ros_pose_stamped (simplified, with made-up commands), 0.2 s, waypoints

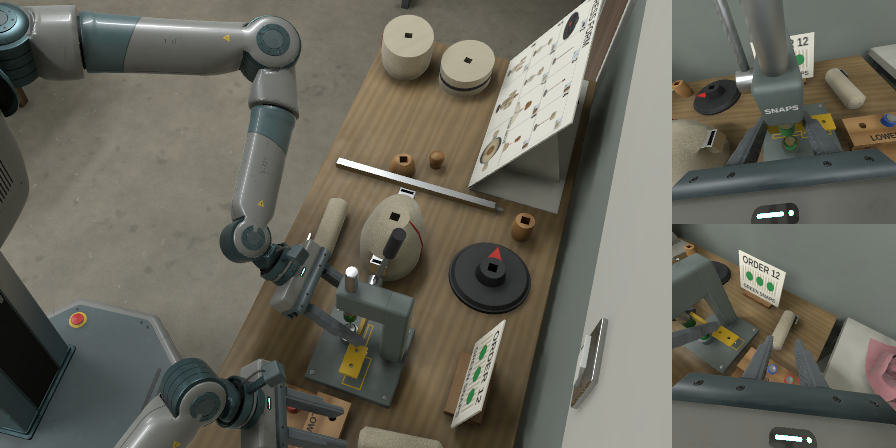R 716 -143 931, 67 23 -71, 31 -95 -1, 40. L 714 76 864, 81 -9 -58, -12 -99 0, 63. Camera 800 -493 1990, -13 56 -82, 97 24 0
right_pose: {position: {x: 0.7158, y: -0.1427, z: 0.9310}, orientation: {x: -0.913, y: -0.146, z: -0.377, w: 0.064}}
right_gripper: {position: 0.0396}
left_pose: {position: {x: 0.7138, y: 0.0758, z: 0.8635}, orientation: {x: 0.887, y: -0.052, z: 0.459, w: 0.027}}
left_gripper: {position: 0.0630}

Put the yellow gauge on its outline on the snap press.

right_pose: {position: {x: 0.7159, y: -0.1426, z: 0.9311}, orientation: {x: -0.913, y: -0.147, z: -0.377, w: 0.063}}
left_pose: {position: {x: 0.7199, y: 0.0757, z: 0.8504}, orientation: {x: 0.886, y: -0.052, z: 0.460, w: 0.027}}
left_gripper: {position: 0.0530}
